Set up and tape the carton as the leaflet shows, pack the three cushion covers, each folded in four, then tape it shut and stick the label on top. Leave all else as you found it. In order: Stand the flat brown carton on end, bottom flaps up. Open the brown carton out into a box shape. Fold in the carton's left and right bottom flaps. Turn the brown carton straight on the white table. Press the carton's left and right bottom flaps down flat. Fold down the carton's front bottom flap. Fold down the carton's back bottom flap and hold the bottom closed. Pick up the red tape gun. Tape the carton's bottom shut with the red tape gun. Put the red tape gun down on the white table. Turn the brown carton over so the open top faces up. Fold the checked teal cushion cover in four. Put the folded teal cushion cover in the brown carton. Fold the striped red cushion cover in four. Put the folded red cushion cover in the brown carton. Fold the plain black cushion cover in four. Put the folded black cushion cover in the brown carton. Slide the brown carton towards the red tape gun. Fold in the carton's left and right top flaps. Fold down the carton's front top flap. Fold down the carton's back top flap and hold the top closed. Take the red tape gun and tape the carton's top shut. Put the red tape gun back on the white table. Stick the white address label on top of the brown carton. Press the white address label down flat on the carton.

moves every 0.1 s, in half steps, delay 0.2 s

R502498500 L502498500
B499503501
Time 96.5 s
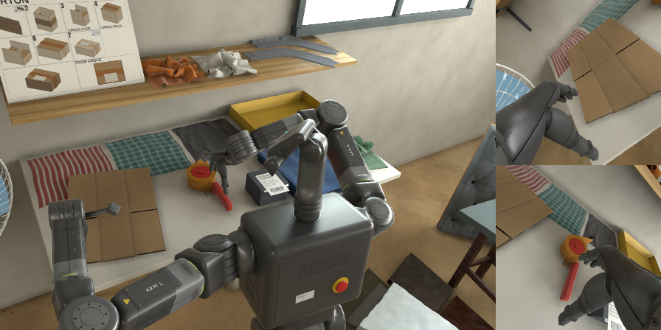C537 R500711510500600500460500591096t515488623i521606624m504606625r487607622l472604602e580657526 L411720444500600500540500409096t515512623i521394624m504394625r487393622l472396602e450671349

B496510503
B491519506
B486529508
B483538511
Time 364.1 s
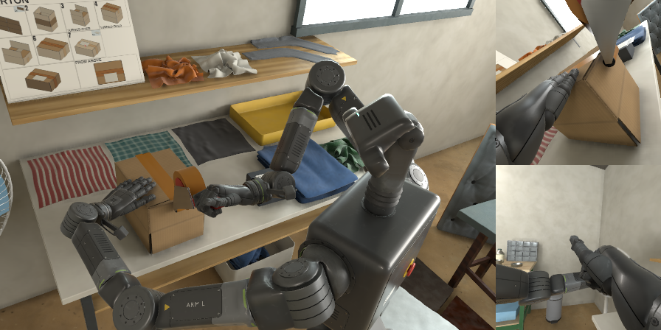C537 R494670416449552432426433505000t567594580i522541572m505538569r489538570l471552582e565618505 L442718470521588542462547420030t557396573i527355595m504346601r482353596l460377585e469690373

R513504502509494504500e505508507 L502506500t500502503
R511504502e502504502 Lt500501503
R509506504507496503500e502502500 Lt499501503
R507508505e500502498 Lt499501502
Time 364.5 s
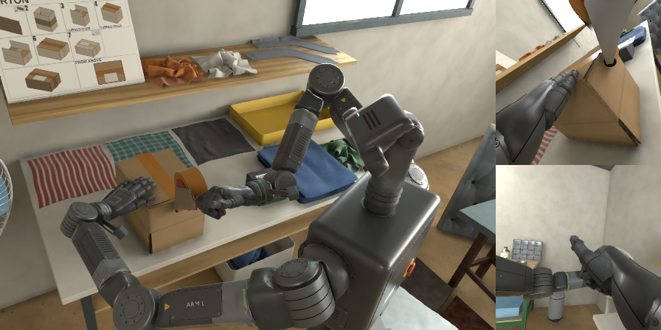C537 R496671416451553431426432501000t567594580i522541572m505538569r489538570l471552582e566621508 L442718470521588542462547420031t556396574i527355595m505346602r482354596l460377585e469690374

R503508506507498503500e501510504
R499508506e501514508 Lt500502502
R497508509e502522510 Lt501502502
R499506508l500499499e501518508 Lt500501502
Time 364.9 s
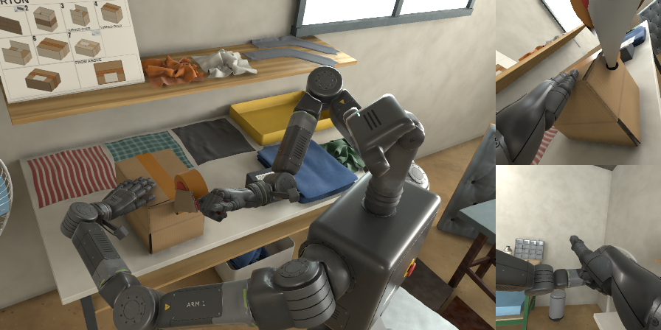C537 R497673417451553431427432500000t567594580i522541572m505538569r489538570l471552582e566623509 L442718470521588542462547420030t555396574i527355595m504346602r482354596l460377585e469690374

R501508506e501512506
R501508504e498506498
R501510504e498504498 Lt501501502l499500501
R501508504e497502496
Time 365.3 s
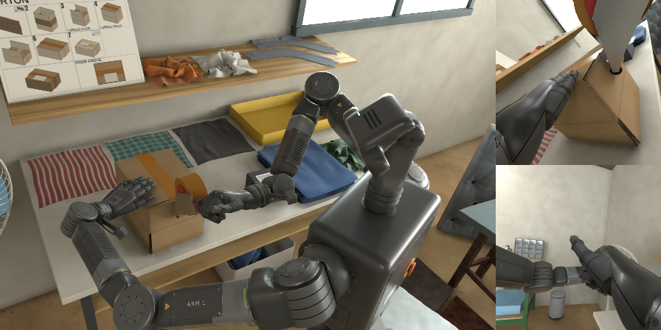C537 R496676417451553431427432500000t567594580i522541572m505538569r489537570l471552582e566629512 L442718470521588542462547420030t554396574i527355595m504346602r482354596l461377585e469690374

Re499496496 Lt501502502
R503500504e499492492 Lt502502502l500499498
Re501490496 Lt501502502m500502503l500499499
Rm500503494e501490496
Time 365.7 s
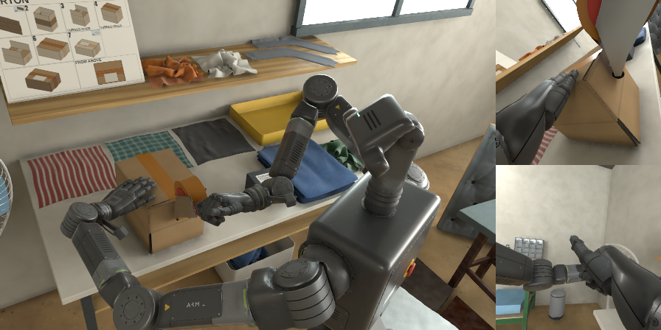C537 R496678418451553431426432500000t567594580i522541572m505538569r489537570l471552582e566631512 L442718470521588542462547420031t555396574i527355595m504346602r482354596l460377585e469691373

Re499490494 Lm500502502
Re501488496 Ll500499498
Re501490496 Lt502502502m500501501
R499490506505498503500e506488499 Lm500503502
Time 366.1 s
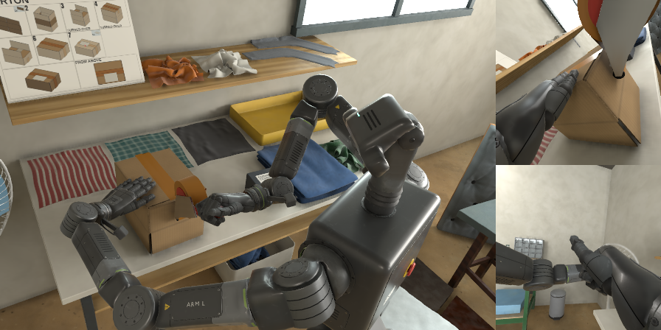C537 R496678418451553430426432500000t567594580i522541572m505538569r489537570l471552582e566631512 L442718470521588542463547420031t555396574i527355595m504346602r482354596l460376584e469690374

R496484511502500502500e508488499 Lm500503503l501503504
R496480513502500500500e513486502 Lt502502502l500500499
R496480513502498498500r500502494e515484503 Lm500503504l500500499
R496480513500498498500e513488502 Lt502502502m500502503l500499498
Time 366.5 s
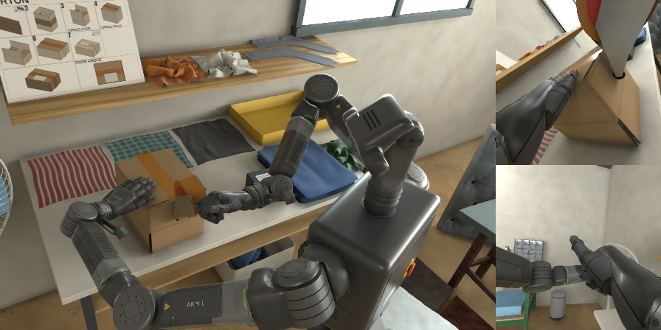C537 R495676419452552429426433502000t567594580i522541572m505538569r489537570l471551582e566631512 L442718470521588542462547420031t555396575i527355595m504347602r482354596l460378586e469690374

R494480513500500498500e513490504 Ll500499498
R496484511500500498500l500499499e511492504 Lm500502502l500499497
R497488509497500496500e509496504 Lt503502501l500499497
R499492506497498496500e507500505 Ll499499497
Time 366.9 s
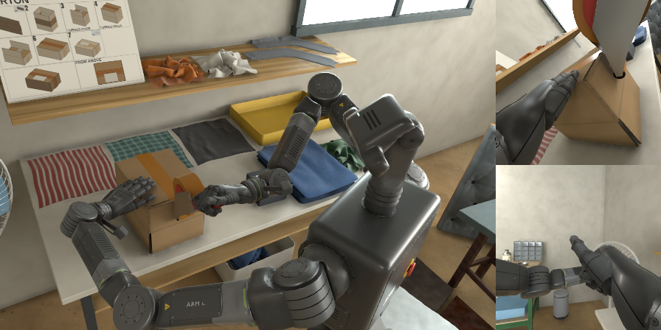C537 R494673421454550427423436505000t567594580i522541572m505537569r489537570l471551582e569630514 L442718470521588543463547420031t555396575i527355595m505347602r482354596l460378586e469690374

R501496504497498496500e505504505 Ll499499496
R504498499500500498500e500498498 Lt504502501
R507502495500500498500e495496493 Lm499502502l500499497
R510504490e492494491 Ll500499500
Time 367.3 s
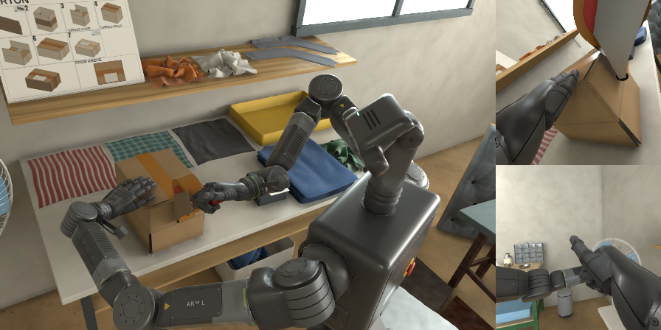C537 R493672422456548424421440508000t567594580i522541572m505537569r489537570l471551581e570632516 L441718470521588542463547420031t556397574i527355595m505347602r482354596l460377585e469690374

R512502488504500501500e492492491 Lt503502501
R514502487507500503500e492488489 Lt501501501l500501503
R514502487e492490489 Lt502502501
R514504485507500505500e487492486
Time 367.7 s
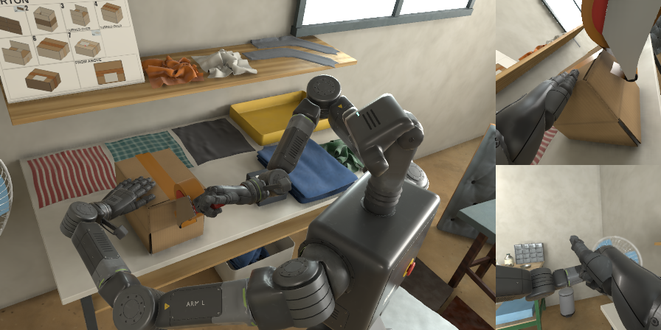C537 R495673419456547423420440509000t567594580i522541572m505537569r489537570l471551581e569633515 L441718470521588542463547420031t556396574i527355595m505346601r482354596l460376584e469690374

R514504485509500504500e487492484 Ll500499499
R514502487e489488484 Lt504503502l501500500
R512502488509500503500e492486487 Lt498500502l500499499
R509500492e494490489 Lt502502502
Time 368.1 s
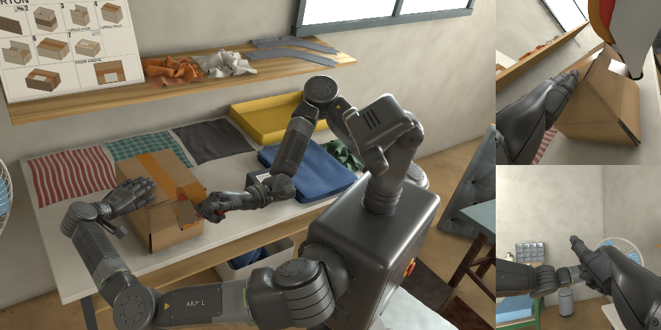C537 R497675416456548424421439507000t567594580i522541572m505537569r489537570l471551581e566632513 L441718470521588542463547420031t555396574i527355595m505346601r482354596l460376584e469690374

Re499492494 Lt496499502
Re501490496 Lt499501502m499503503
Re502492498
Re499494496 Lt497500502m500503504
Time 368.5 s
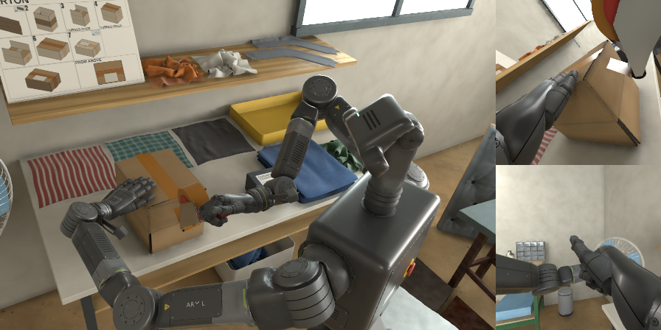C537 R498675415455549425422438507000t567594580i522541572m505537569r489537570l471551581e565632512 L442718470521588542462547420030t554396574i527355595m504346601r482354596l460376584e469690374

Re499492494 Lt499501502
Re499492494
Re501492496 Lt498501502
R502494502e501490494 Lt499501502m501503503
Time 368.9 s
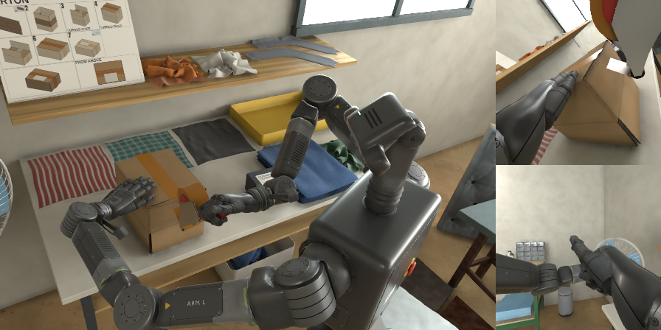C537 R498675415455549425422438507000t567594580i522541572m505537569r489537570l471551581e566632512 L442718470521588542462547420030t553396574i527355595m503346602r482354596l460376584e469690374

R496484509502500502500e508486499 Lt500501502
R487470517500500500500e514482501
R482466524e521478506
R484466525502500500500e524478508
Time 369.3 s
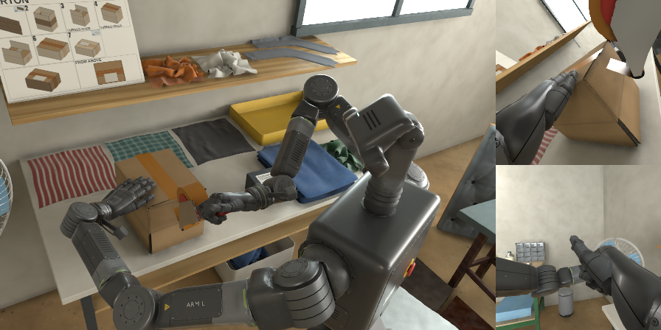C537 R497674416455548425421439507000t567594580i522541572m505537569r489537570l471551581e566631512 L442718470521588543462547420030t553396574i527355595m504347602r482354596l460376584e469690373

R484468525502500500500e522484508
R486468523500500498500e519486507
R493478516e513488502 Lm501502503
Re506490499
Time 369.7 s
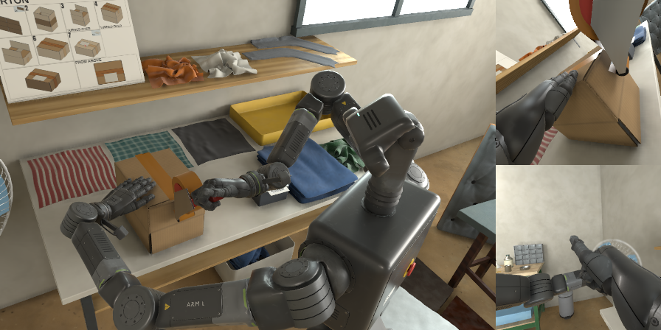C537 R493667421456547423420440509000t567594580i522541572m505537569r489537570l471551581e571629515 L442718470521588542462547420030t553396574i527355595m504347602r482354596l460376584e469690373

Re501490496
Re499492494 Lt499500501m501503504
Re499492494 Lm501504504
Re499492494 Lm501505505
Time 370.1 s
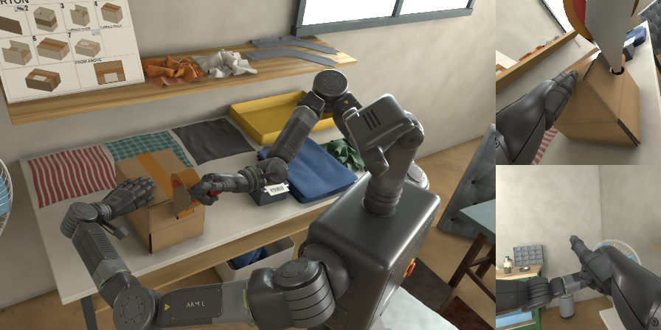C537 R492666422457547423420441509000t567594580i522541572m505537569r489537570l471551581e572628516 L442718470521588543463547420030t553396574i527355595m504346602r482354596l460376584e469691373

R504494501 Lt498500502m501507507
R504488499 Lm501502501
R504480497 Lt498500501m501501500
R504468497 Lm501501500
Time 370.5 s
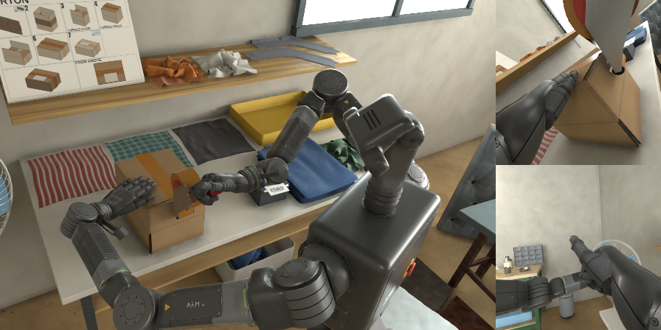C537 R492665422457547423420441509000t567594580i522541572m505537569r489537570l471551581e572628515 L442717470521588543462548421029t553396575i527355595m504348604r482354596l460376584e469691373

R504458499 Lm501501500
R504454501 Lt498500501m501501499
R503456504 Lt497499501m501501499
R497458509 Lm501501498
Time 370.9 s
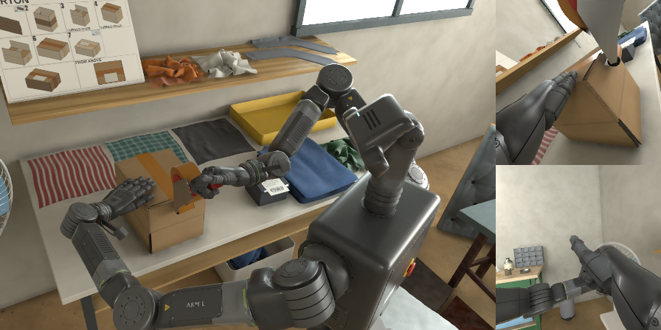C537 R492658421457547423420441509000t567594580i522541572m505537569r489537570l471551581e575622514 L442718470521588543462548421029t552395575i527355595m504347603r482354596l460376584e469691373

R492460514 Lt499501500m501500497
R489466520 Lt498500501m501502499
R485476527 Lt501501501m501498496
R487486527 Lt503502502m501500500
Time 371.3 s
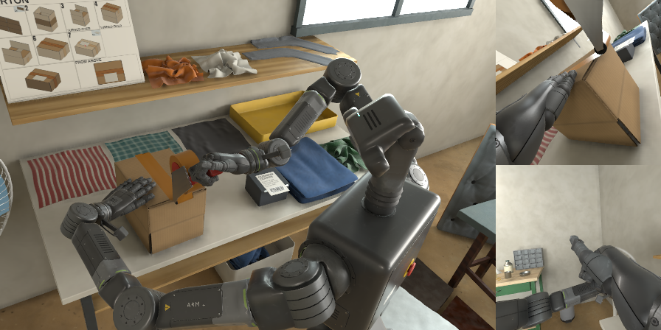C537 R490651424457547423420441509000t567594580i522541572m505537569r489537570l471551581e578618514 L442718470521588543462547420028t550394574i527355595m505347600r482354596l460376584e469691373

R489494520 Lm500499500r499500500
R496496511 Lm499499501r500501500
Lt501502502m499500502
Lt500502502m499502503
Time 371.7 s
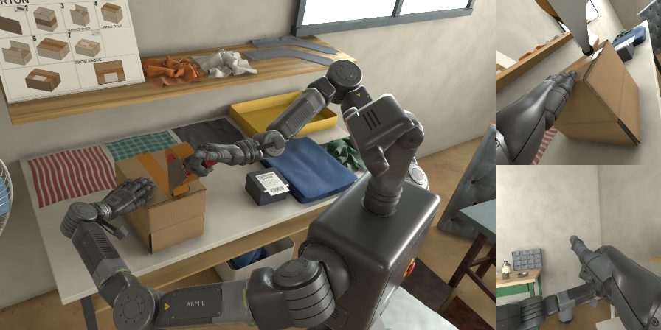C537 R487649428457547423420441509000t567594580i522541572m505537569r489537570l471551581e579621516 L441718470521588542462547420030t552395574i527355595m506346599r482354596l460376584e469690374

Lt499501502
R502498502 Lt499500502r500500499
R501502504 Lm500501502r500500499
R499506504 Lr500500499
R499510504 Lt499501501r500500499
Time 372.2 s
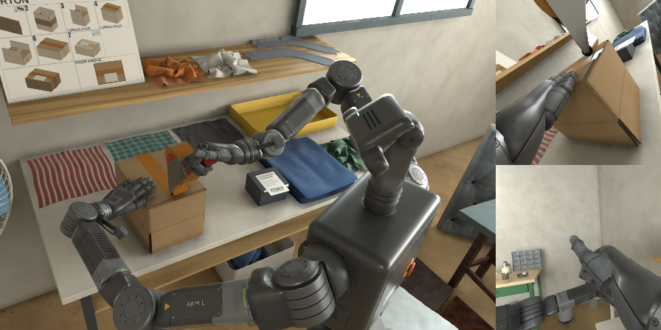C537 R487649428457547423420441509000t567594580i522541572m505537569r489537570l471551581e580621516 L442718470521588542462547420029t551395575i527355595m504346601r482355597l460376584e469690373

R500512502 Lr500500498
R504510499 Lt501501501m500501501r500499497
R508510497 Lt501501501r500498496
R509510492 Lr500498495
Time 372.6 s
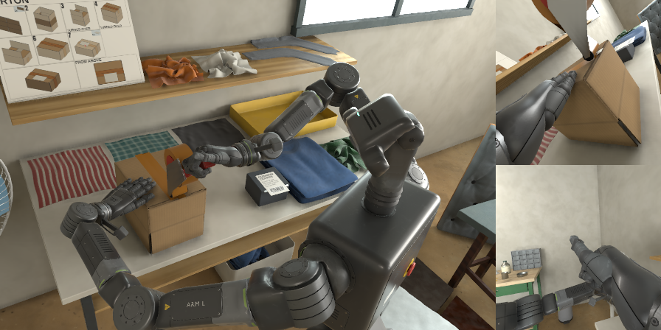C537 R487652429456547423420441509000t567594580i522541572m505538569r489537570l471551581e578623517 L442718470521588543462547420029t550395574i527355595m505346602r482355598l460376584e469690373

R510508490l500499499 Lt502501501r500497494
R510504490 Lt504502501r500497494
R512502488 Lr500496493
R512502488 Lt502502502r500497496
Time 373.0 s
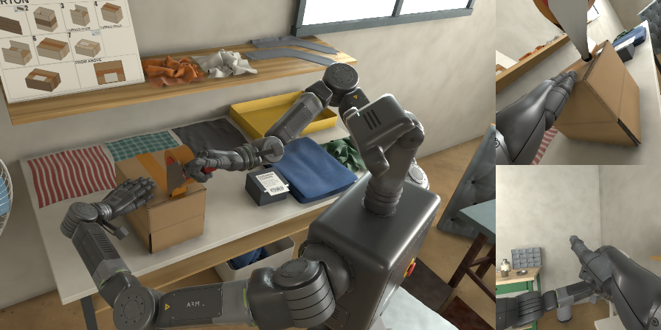C537 R488654427456548424420440508000t567594580i522541572m505538569r489537569l471551581e578623516 L442718470521588542462547420029t551394574i527355595m504346601r482354596l460376584e469690373

R512502488498500498500 Lt501501502m499502502r500499499
R512500488 Lt500501502
R512498488495500497500 Lt501502502
Lt503502501
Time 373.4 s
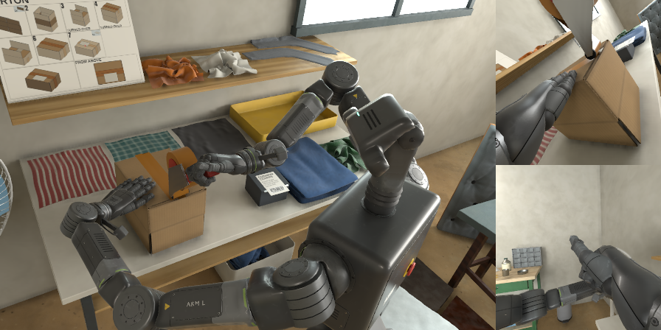C537 R490655424456548424421440508000t567594580i522541572m505538569r489538569l470551581e577621515 L442718470521588542462547420029t552395574i527355595m504346601r482352594l460376584e469690374

R504500497 Lt503502501m500502503
Lt504502502
Lt503502502m500503503
hold
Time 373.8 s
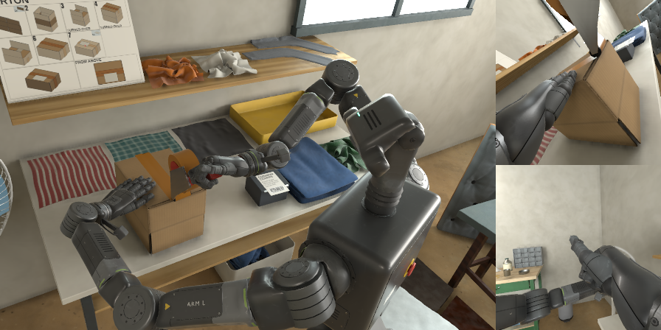C537 R491655423456548424420440508000t567594580i522540572m505538569r489538569l470551581e576620514 L442718470521588542462547420030t551395574i527355595m504346601r482352594l460376584e469690374

R506498497 Lm499502502
R509500492 Lm499502503
R509502492e495498495 Lt501502501
R507500493
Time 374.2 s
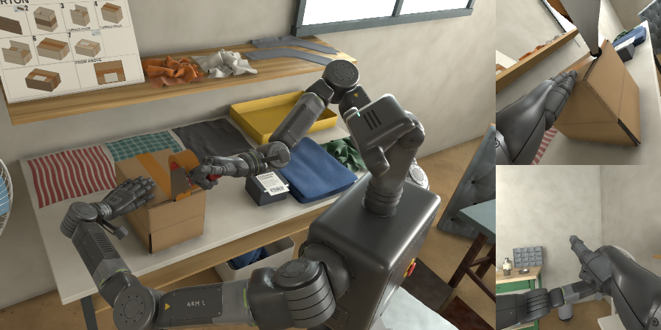C537 R491655423457548424420441508000t567594580i522541572m505538569r489537569l470551581e576619514 L442718470521588542463547420030t552395574i527355595m504346601r482352594l460376584e469690374

R504500497 Lt500501502m499503503
R501502504 Lt502501502m499504503
R498500511 Lm500503502
R496498513 Lt499500501
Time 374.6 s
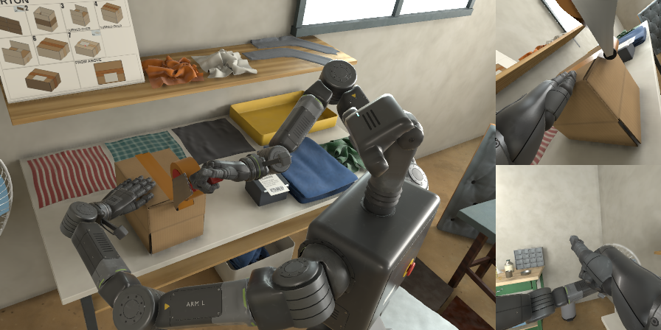C537 R492656421457546422419442510000t567594580i522541572m505538569r489537569l471551581e575621514 L442718470521588542462547420030t550395574i527355595m504346602r482352594l460376584e469690374

R494496513 Lt499501501
R496494511507500503500 Lt500501501m500502502
R496496511 Lt500501501
R497500509 Lt500501502
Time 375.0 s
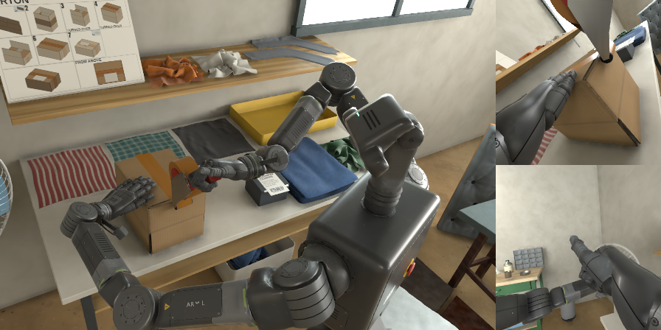C537 R490657423457546422419442510000t567594580i522541572m505538569r489537570l471551581e576622515 L442718470521588542462547420029t550395574i527355595m504347601r482352594l460376584e469690373

R499506508 Lt500500502m500501502
R501508506 Lt499500502
Lt499501501m501502503
Lm501503504
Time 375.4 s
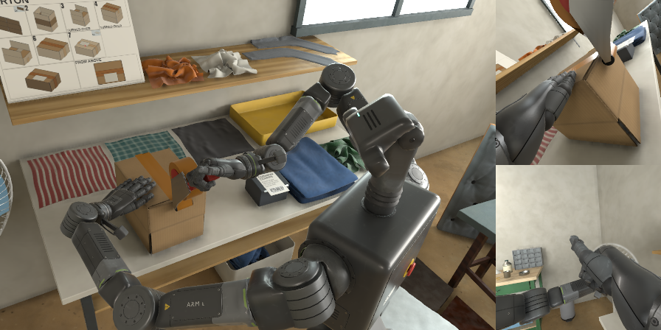C537 R490658425457546422419442511000t567594580i522541572m505537569r489537570l471551581e576624516 L442718470521588542462547420029t550394574i527355595m504346601r482352594l460376584e469690374

Lt502502501
Lt502501502m501504504
R504498499
R509504492509498504500 Lt500501502
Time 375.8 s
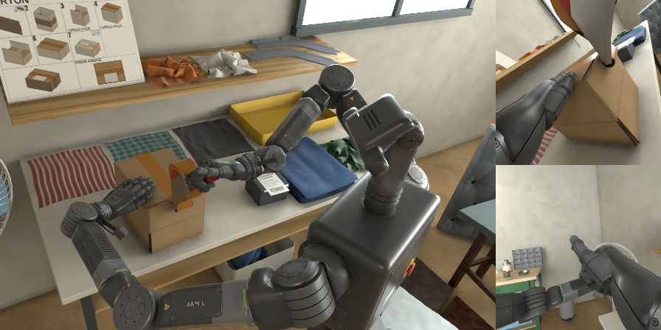C537 R489658425457546422419442511000t567594580i522541572m505537569r489537570l471551581e575624516 L441718470521588542462547420029t548394574i527355595m504346601r482352594l460376584e469690373

R516512485511498506500 Lt502502501
R517516481512500508500 Lm501503504
R517518481514500508500r499502495 Lt504503502
R519518480516500507500 Lt503502502
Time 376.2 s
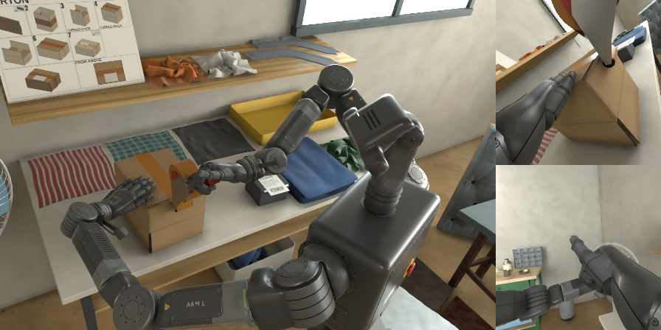C537 R491660423457547423420441509000t567594580i522541572m505537569r489537570l471551581e574624515 L442718470521588543463547420029t550394574i527355595m504347602r482352594l460376584e469691373

R519518480514500508500i500500496
R517518481514500508500 Lt502501501
R515520481514498510500
R515520483516498509500 Lt501501501
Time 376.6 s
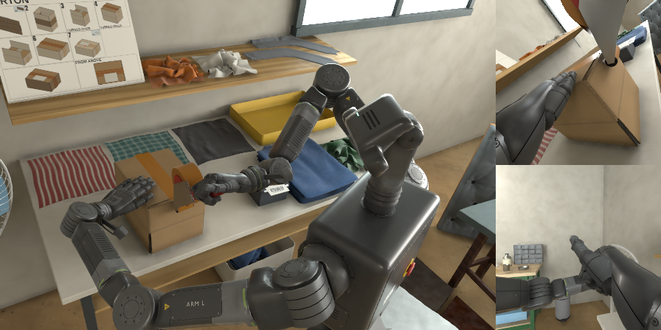C537 R494665419454550427423436505000t567594580i522541572m505537569r488537570l471551581e570623511 L441718470521588542463547420029t550395575i527355595m505346602r482352594l460376584e469690373

R516522485516500509500
R516522485516500509500
R514520485516500509500
R509510492
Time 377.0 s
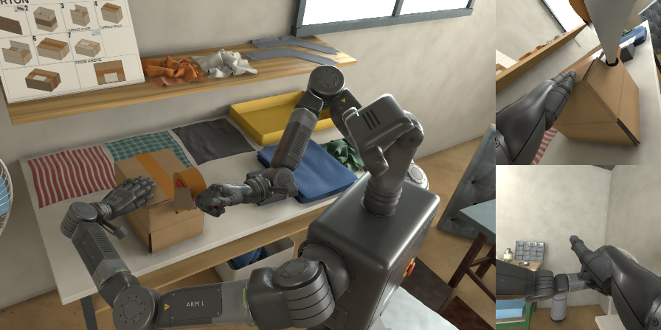C537 R496670415451553431427432499000t567594580i522541572m505537569r488537570l471551581e566623508 L441718470521588542463547420029t549394574i527355595m505346602r482352594l460376584e469691373

hold
hold
Lm500503503
R502496502507500503500
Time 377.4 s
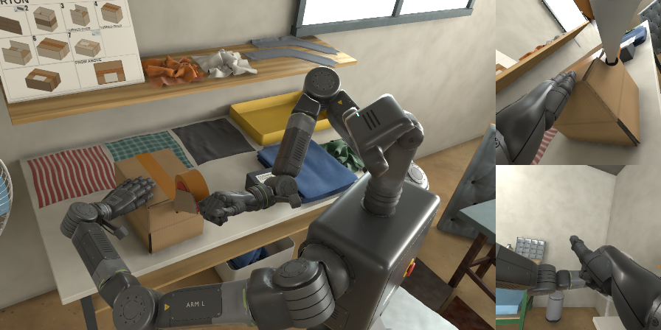C537 R497673413450554433429430496000t567594580i522541572m505537569r488537570l471551581e564623507 L441718470521588542463547420029t549394574i527355595m505346602r482352594l460376584e469691373

R502490502 Lm500504503
R501486504507500505500
R499484506507500503500 Lm500504504
R497484509 Lm500505505
R499488506 Lm500504505
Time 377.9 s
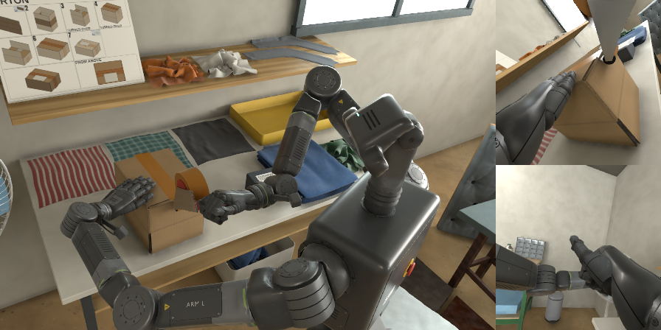C537 R497672414449554433430429496000t567594580i522541572m505537569r488537570l471551581e565622507 L442718470521588542463547420029t549394574i527355595m504347601r482352594l460376584e469691373

R499494506
R499502506
R501508504m500503494
R501512504
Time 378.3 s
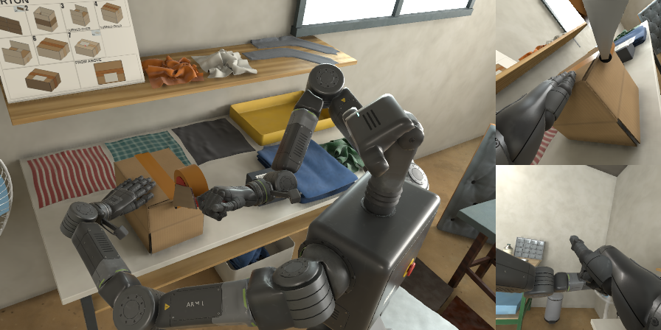C537 R496670415449555433429429496000t567594580i522541572m505537569r488537570l471551581e566621507 L442718470521588542463547420029t549394574i527355595m504347602r482352594l460376584e469690374

R500512502
R502512502
R502512502 Lm501504505
hold
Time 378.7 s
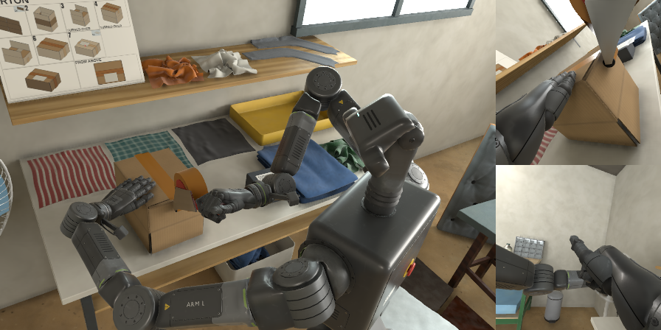C537 R496673415449555433429429496000t567594580i522541572m505537569r488537570l471551581e565623508 L442718470521588542463547420029t549394574i527355595m504347602r482352594l460376584e469690374

hold
hold
R508504497509500504500
R513510492511500506500e491512496
